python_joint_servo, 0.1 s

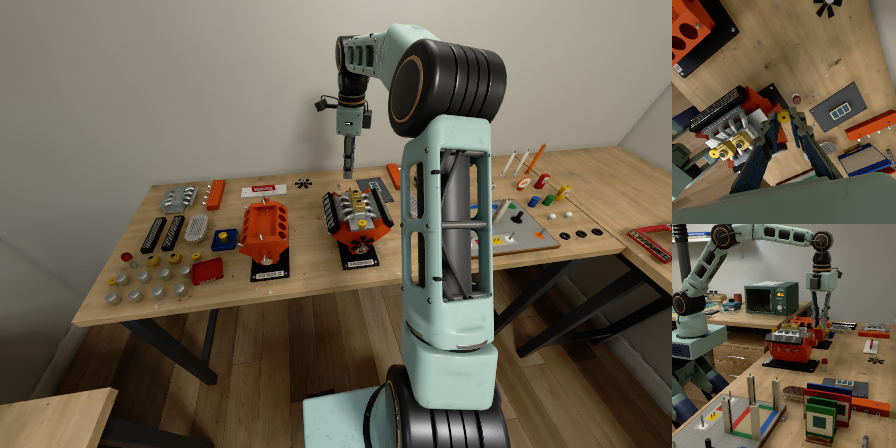R joints 10 37 16 65 -10 80 -68, 617 -8 982, -2 1 -100, 96 -29 -2, 19. Torso joints 253. Base. Camera 0 123 1392, 70 -11 -71, -15 -99 0
arm.servo_j([0.175, 0.651, 0.284, 1.130, -0.167, 1.401, -1.187])
arm.gripper.move(0.019)
torso.move(0.253)
base.move(0.000, 0.000, 0.000)

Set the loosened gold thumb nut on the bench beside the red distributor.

arm.servo_j([0.112, 0.760, 0.202, 1.000, -0.141, 1.403, -0.858])
arm.gripper.move(0.012)
